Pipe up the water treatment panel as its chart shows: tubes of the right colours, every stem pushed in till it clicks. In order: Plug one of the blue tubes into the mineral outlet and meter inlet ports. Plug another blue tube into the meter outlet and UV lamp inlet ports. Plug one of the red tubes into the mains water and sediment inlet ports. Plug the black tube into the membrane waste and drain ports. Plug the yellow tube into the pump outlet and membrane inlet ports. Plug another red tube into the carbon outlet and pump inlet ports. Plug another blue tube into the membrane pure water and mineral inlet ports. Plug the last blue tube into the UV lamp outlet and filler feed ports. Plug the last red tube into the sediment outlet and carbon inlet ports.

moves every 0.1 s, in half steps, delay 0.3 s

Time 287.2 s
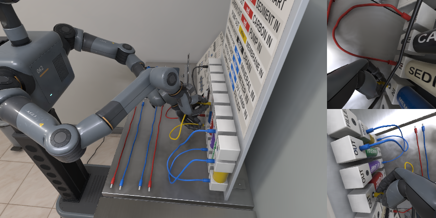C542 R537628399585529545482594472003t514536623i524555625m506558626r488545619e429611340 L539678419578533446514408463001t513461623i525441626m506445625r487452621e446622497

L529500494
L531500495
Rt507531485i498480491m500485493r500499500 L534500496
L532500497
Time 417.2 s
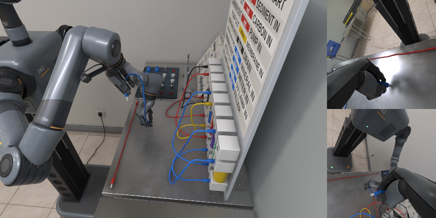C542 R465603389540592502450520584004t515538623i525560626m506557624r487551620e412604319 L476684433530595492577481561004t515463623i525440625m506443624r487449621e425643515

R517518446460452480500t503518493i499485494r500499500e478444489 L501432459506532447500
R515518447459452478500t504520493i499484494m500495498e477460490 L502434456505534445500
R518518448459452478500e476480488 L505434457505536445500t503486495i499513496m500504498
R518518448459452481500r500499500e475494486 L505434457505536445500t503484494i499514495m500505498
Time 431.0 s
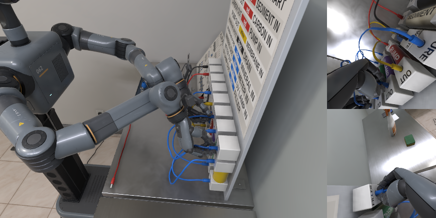C542 R534628348588547504468566432000t512542622i525561626m506555624r488546619e422601327 L536628383580516442524403506002t513461622i525441626m506443625r487451621e452608480

R512504501 L504504500
R505502502 L501504502
R498500501 L496504502
R495498503 L496502502t508472488i498522491m500511495
R493498504 L496502505t507478491i499518493m500509496
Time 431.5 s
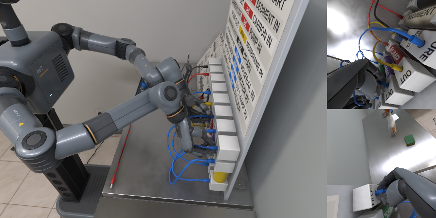C542 R534628348588547505468566432000t512542622i525561626m506555624r488546619e422601327 L536628383580516442523403506002t513461623i525441626m506443625r487451621e452608481

R492498502 L495502503
L496500500t507476490i498518493m500509496
R492498502 Lt508472488i498520491m500510495
Lt508470486i498522490m500511494
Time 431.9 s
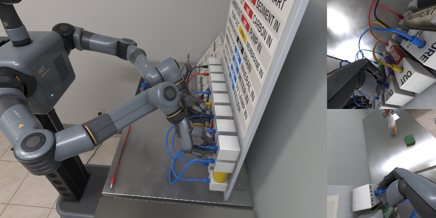C542 R534628348588547505469566432000t513542622i525561626m506555625r488546619e421601326 L536628383580516442524403506002t512462623i524442626m506444625r487451621e452608482

Lt508468485i498523490
hold
R496496500500500500500 B500500500
hold
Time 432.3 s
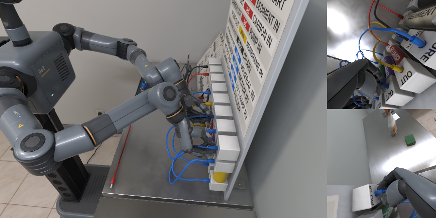C542 R533628348588547505469566432000t513541622i525561626m506555625r488545619e420601325 L536629383580516443524403506002t512462623i524443626m506444625r487451621e452608482

hold
hold
R498498501
hold
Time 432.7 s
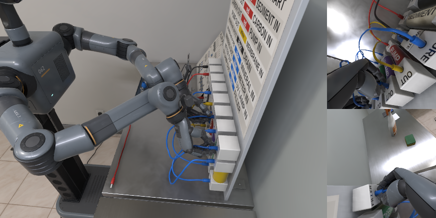C542 R534628348588547505469566432000t513542622i525561626m506555625r488545619e420601325 L536629383580516443524403506002t512462623i524443626m506444625r487451621e452608481

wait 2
R496498500i498479492 Li498522490r500501500
Rt507523490m500494496r500503501 L496500502t508473489i499518492m500508496r500498500
R494498501t505506497i499492496m500504499r499512502 L498500501t506490496i500505497m500498499r499490501
R496498502t503488501i501506499m500508500r499517502 L500500500t504508500i501490500m500490499r499485500
R498498501t503483501i501509499m500513500r498518501 L501502502t503514501i501488500m500492499r498482501
Rt503482501i501508499m500514500r499514500 Lt504515501i501488499m500489500r499487499
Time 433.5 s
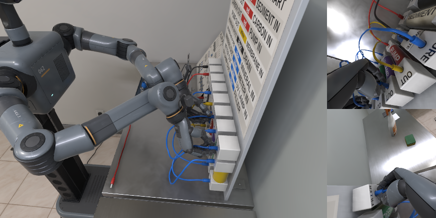C542 R533628348588547505469566432000t513541622i525561626m506555624r487548619e420601325 L536629383580516442524403506002t512462623i524443626m506444625r487450621e452608481

R493496499t501491501i500504500r499512500 L496498505i501495499r499490498
R481488494501500502500m500503500r499508500 L483496515t501503500m500496500
R468476490t500501500i500499500m500499500r500501500 L472496528501500497500t500499500
R458464484501496502500t500501500r500497500 L464498544503500492500
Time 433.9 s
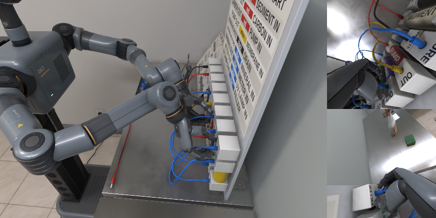C542 R533628348588547505469566432026t517526623i526569625m506568624r486567621e420601325 L536629384580516442524403506025t516474624i525431625m506434624r486432622e452608481

R454460477499494503500 L462500553502500490500r500502501
R457464477r500498500 L464502548502500490500r500503501
R458474484501496502500 L462502536503500492500r500503501
R442488492 L443506521503500494500
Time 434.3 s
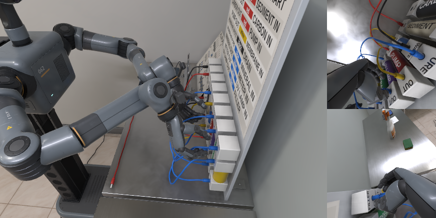C542 R526622345587548507469566431030t517524623i526570625m506570624r485571621e416598321 L530629391581514443520402505030t517476624i526430624m506430624r485426620e451611490

R419494500498498501500 L418506511503498494500r500501500
R399496505498498501500 L398502508
R390498510 L387500509e480528531
R391502512504502503500 L384500511
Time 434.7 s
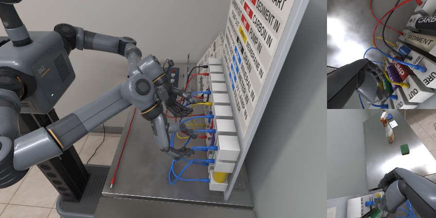C542 R514617342587549509471566430029t517524624i526570625m506570624r485570621e406594314 L519629398582510443514401503030t517476624i526430624m506430624r485430621e448614502

R399508514507508505500 L390500510
R417528518516520510500 L404506510500494509500
R437546522526532516500 L420512510499486521500
R451558523535542520500 L443522512496478536500
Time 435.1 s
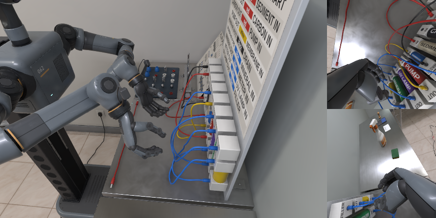C542 R493617344587549509471566431029t517524624i526570625m506570624r485570621e389587307 L498629400582509444513401503030t517476624i526430624m506430624r485430621e444620509

R456562523539546523500 L466526513495468547500
R458562524537546524500 L475528513495464552500e499526467
R459556521533542521500 L477526512496468549500
R472538515523528513500 L484518508497478533500
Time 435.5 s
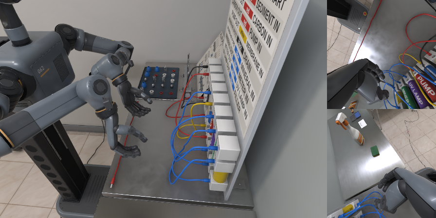C542 R476628349582558499447573457029t517524624i526569625m506570624r485570621e384585306 L479633404585524454531405508030t517476624i526430624m506430624r485430621e442623509

R486520507513514507500 L493508504498488517500
L497504504499494507500
R499502503
hold
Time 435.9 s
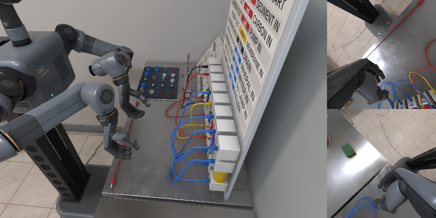C542 R468638352573568492431572488029t517524624i526569625m506570624r485570621e385588306 L475639407582548470555419520030t517476624i526430624m506430624r485430621e442628504

hold
hold
hold
R500498500 L497498499
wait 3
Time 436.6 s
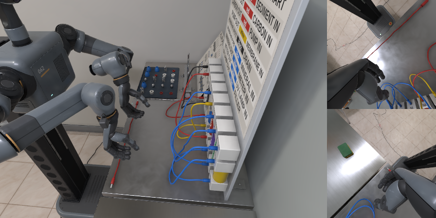C542 R468639353572569492431571489029t517524624i526569625m506570624r485570621e385588306 L475639407582550471556420521030t517476624i526430624m506430624r485430621e442628503

Lt500501500i500499501m500501500
Lt500509501i501490502m500508496r500505498
Lt500522501i502478502m500519480r502521485
Lt500529500i502474500m500524462r502527468
Lt500527497i502477497m500515460r501522456
Li501487497m500505477r500507466
